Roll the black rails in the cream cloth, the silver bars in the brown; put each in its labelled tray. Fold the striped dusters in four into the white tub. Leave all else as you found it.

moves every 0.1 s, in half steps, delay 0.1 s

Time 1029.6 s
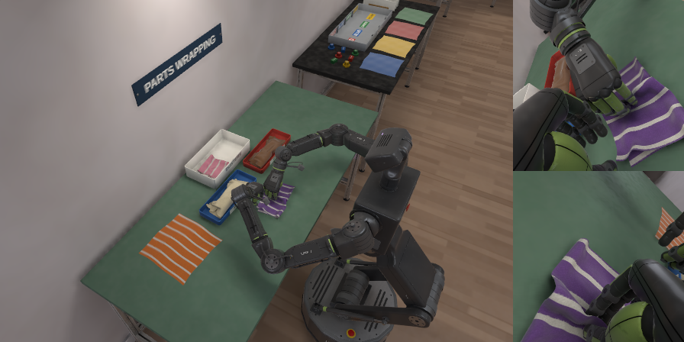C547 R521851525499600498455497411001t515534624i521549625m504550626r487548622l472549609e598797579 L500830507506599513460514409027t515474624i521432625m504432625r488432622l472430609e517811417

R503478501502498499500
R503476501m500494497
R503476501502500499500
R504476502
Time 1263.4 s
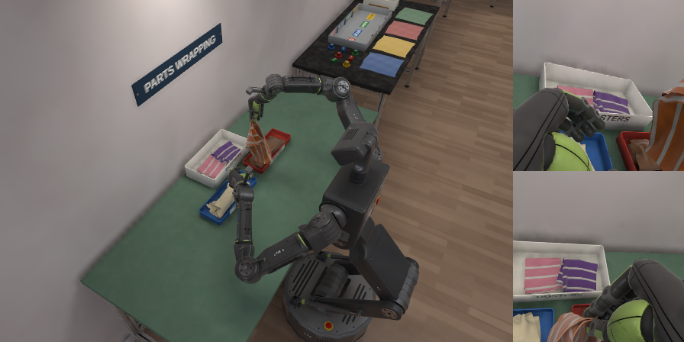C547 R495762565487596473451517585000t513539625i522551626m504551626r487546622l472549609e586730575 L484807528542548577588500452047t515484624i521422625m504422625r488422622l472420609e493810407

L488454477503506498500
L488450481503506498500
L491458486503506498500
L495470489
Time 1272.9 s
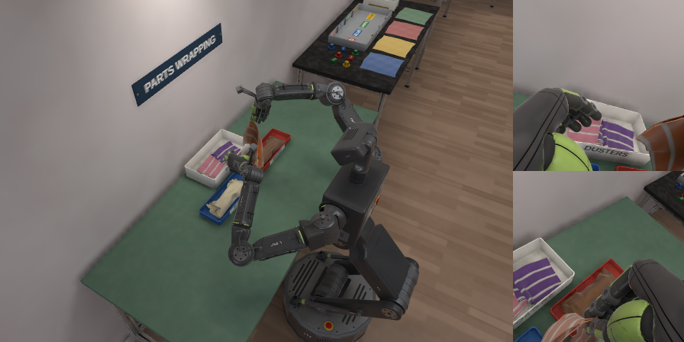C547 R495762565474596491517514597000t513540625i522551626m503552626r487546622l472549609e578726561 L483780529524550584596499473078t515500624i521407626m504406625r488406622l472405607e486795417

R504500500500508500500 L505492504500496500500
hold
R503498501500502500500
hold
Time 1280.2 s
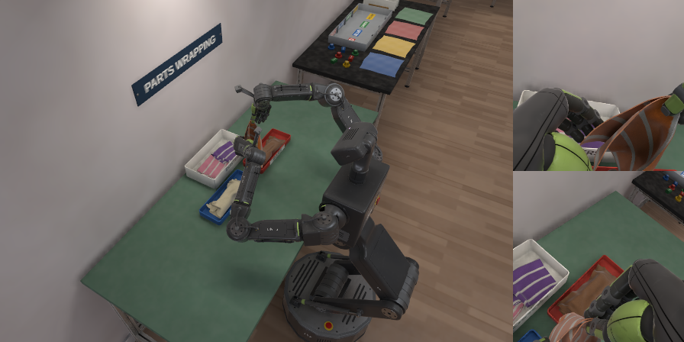C547 R495763565474596493524514596000t513540625i522551626m503552626r487546622l472549609e576726559 L490781554530553579593500464044t515484624i521424626m504425626r488423622l472423609e484794441

Lt500496500i500506500m500506500r500506500l500506500
Lt500496500i500506500m500506500r500506500l501506500
Lt500496500i500506500m500506500r500506500l501505500
Lt500495500i500506500m500506500r500506500l500505500
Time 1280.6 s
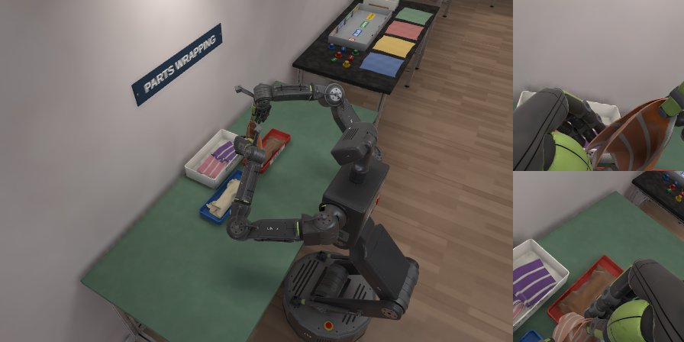C547 R495763565474596493524514596000t513540625i522551626m503552626r487546622l472549609e576726559 L490781554530553579593500464032t515479625i521431626m504433626r488431622l472431609e484794442

Lt500495500i500506500m500506500r500506500l500505500
Lt500495500i500506500m500506500r500506500l500505500
Lt500495500i500506500m500506500r500506500l500505500
Lt500495500i500506500m500506500r500506500l500505500
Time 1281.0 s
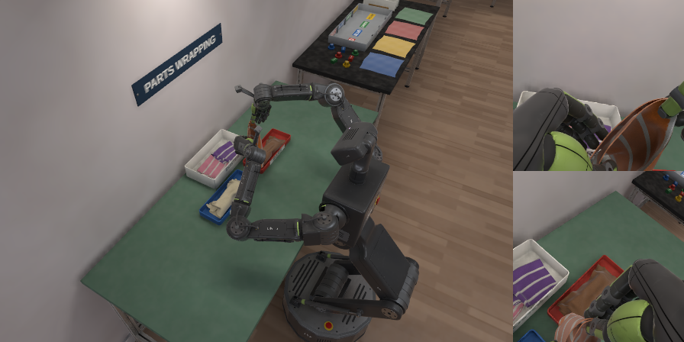C547 R495763565474596493524514596000t513540625i522551626m503552626r487546622l472549609e576726559 L490781554530553579593500464019t515473625i521438626m504440626r488438622l472437609e484794442

Lt500494500i500506500m500506500r500506500l500505500
Lt500494500i500506500m500506500r500506499l500505500
Lt499494500i500507500m500506500r500506499l500505500
Lt499494500i500507499m500507499r500506500l500505500
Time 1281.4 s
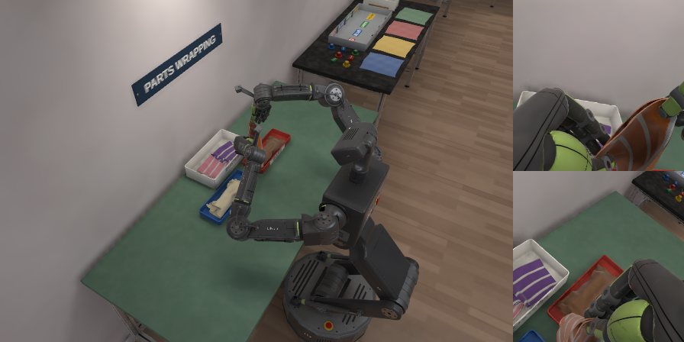C547 R495763565474596493524514596000t513540625i522551626m503552626r487546622l472549609e576726559 L490781554530553579593500464005t516467625i521445626m504447626r488445622l472443609e484794442

Lt500494500i500507498l500505500
Lt500494499r500505500l500505500
Lt500492499l501504500
Lt501490497m501504498
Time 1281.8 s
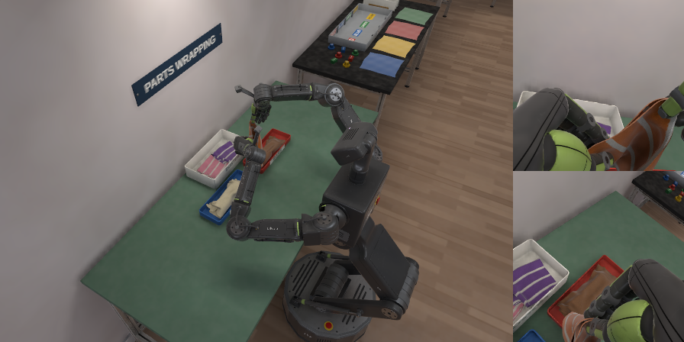C547 R495763565474596493524514596000t513540625i522551626m503552626r487546622l472549609e576726559 L490781554530553579593500464000t515464625i522450626m503451626r488451622l472449609e484794442

Lt502484494i499508497m501505497
Lt502478492i498512496m501507497
hold
hold
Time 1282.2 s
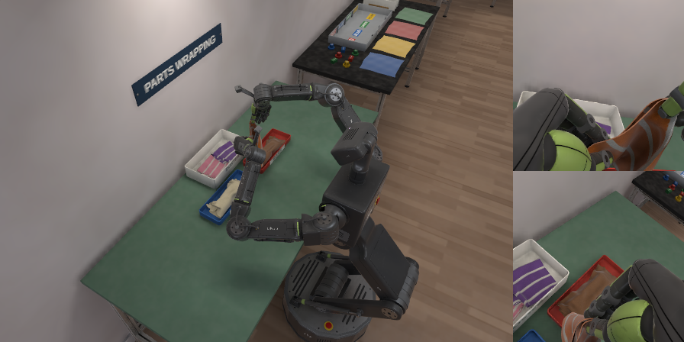C547 R495763565474596493524514596000t513540625i522551626m503552626r487546622l472549609e576726559 L490781554530553579593500464000t515463625i521450626m504452626r488453621l473451609e484794442

hold
hold
hold
hold
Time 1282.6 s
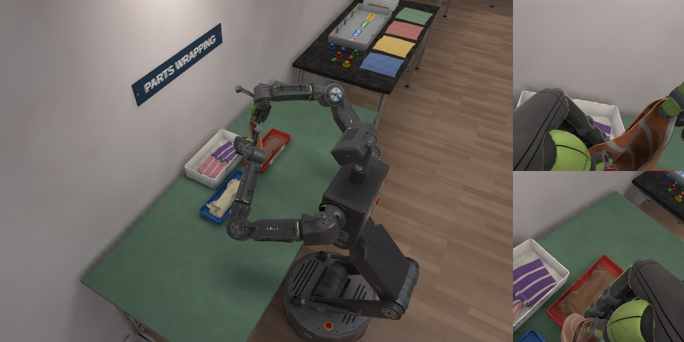C547 R495763565474596493524514596000t513540625i522551626m503552626r487546622l472549609e576726559 L490781554530553579593500464000t514464625i521450625m504452626r488453621l473451609e484794442

hold
hold
hold
hold
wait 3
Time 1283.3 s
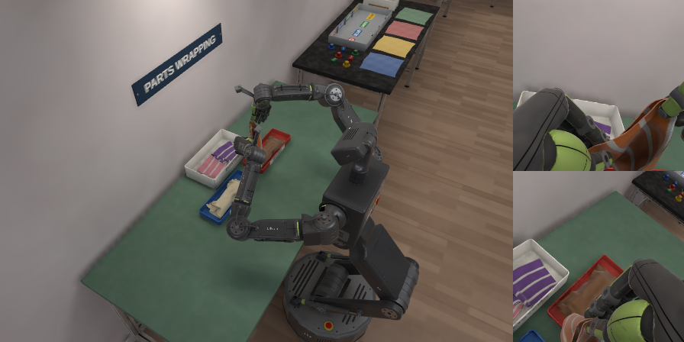C547 R495763565474596493524514596000t513540625i522551626m503552626r487546622l472549609e576726559 L490781554530553579593500464000t514464625i521450625m504452626r488453621l473451609e484794442

hold
hold
hold
hold
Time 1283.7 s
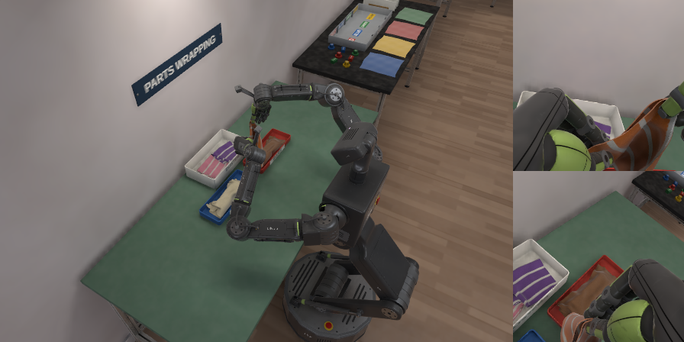C547 R495763565474596493524514596000t513540625i522551626m503552626r487546622l472549609e576726559 L490781554530553579593500464000t514464625i521450625m504452626r488453621l473451609e484794442

hold
R503498501500496504500
R504498500501490506500 L503496498500502500500
R504498500501484506500 L502494496498504501500
R504498500503482508500 L500494496
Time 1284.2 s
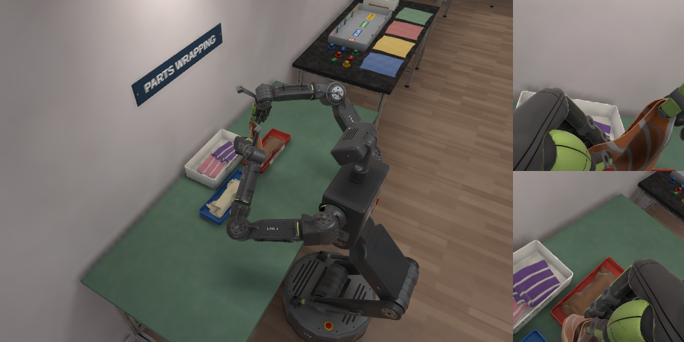C547 R495763564472596492519514597000t513540625i522551626m503552626r487546622l472549609e578725560 L490781554531554579593500463000t514464625i521450625m504452626r488453621l473451609e484794442

R504498500504482510500 L500494496498502501500
R504498500504480510500 L499494494497504502500
R504500500503480508500 L499494494497504502500
R504500500503480508500 L500494496498504501500
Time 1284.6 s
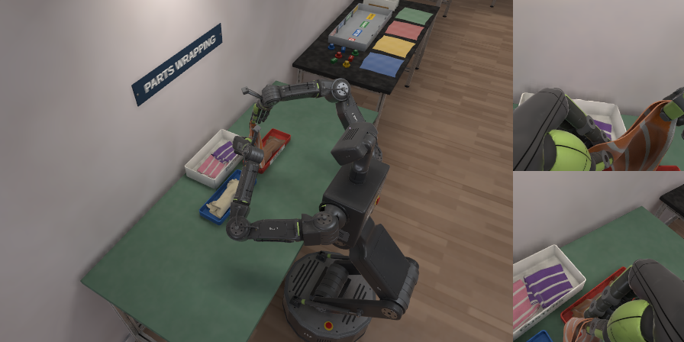C547 R495763564467594490503512599000t513540625i522551626m503552626r487546622l472549609e583725565 L489780553532556577592500461000t514464625i521450625m504452626r488453621l473451609e484793441

R503498501501480509500e524498520 L500494496498504501500
R503498501501482509500 L499494494
R504500500503482508500 L500494493498502501500
R504500500504480510500 L500494493497504502500
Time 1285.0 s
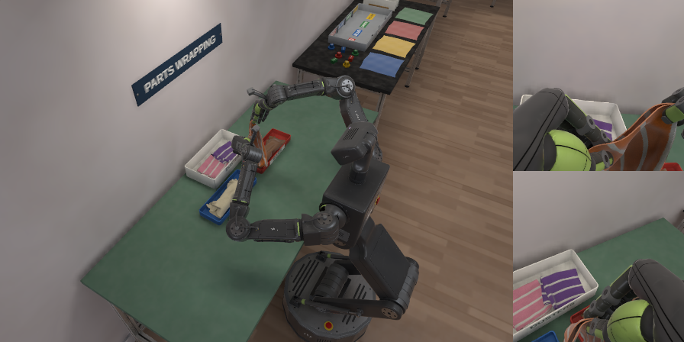C547 R495763564463592486488511599000t513540625i522551626m503552626r487546622l472549609e589724570 L489779552534557575591500459000t514464625i521450625m504452626r488453621l473451609e484792440

R506498501504480510500 L499492494497504502500
R504498500503480508500 L499492494496504500500
R503500501501480509500 L499492494495504503500
R503500501497482511500 L499492494494504506500
